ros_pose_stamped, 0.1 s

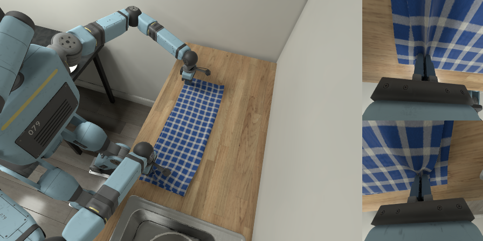R 520 0 15, 0 -1 -100, -2 -100 1, 3. L 531 547 15, 0 0 -100, -2 -100 0, 3. Camera 749 -289 944, -16 52 -84, 95 32 2
right_pose: {position: {x: 0.5205, y: -0.0004, z: 0.0155}, orientation: {x: 1.000, y: -0.010, z: 0.001, w: 0.003}}
right_gripper: {position: 0.0028}
left_pose: {position: {x: 0.5310, y: 0.5472, z: 0.0151}, orientation: {x: 1.000, y: -0.009, z: -0.001, w: 0.000}}
left_gripper: {position: 0.0029}

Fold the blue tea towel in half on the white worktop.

right_pose: {position: {x: 0.5195, y: -0.0039, z: 0.0155}, orientation: {x: 1.000, y: -0.010, z: 0.001, w: 0.002}}
right_gripper: {position: 0.0108}
left_pose: {position: {x: 0.5310, y: 0.5503, z: 0.0141}, orientation: {x: 1.000, y: -0.009, z: -0.001, w: 0.000}}
left_gripper: {position: 0.0109}
